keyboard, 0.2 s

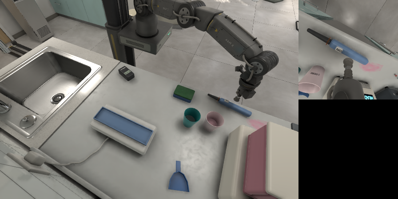R 401 520 360, 5 100 -8, 97 -4 23, 40. Base. Camera 582, 0 82 57, 100 0 0

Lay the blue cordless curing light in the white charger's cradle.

> d2 f14 s2 k1 l1 x40
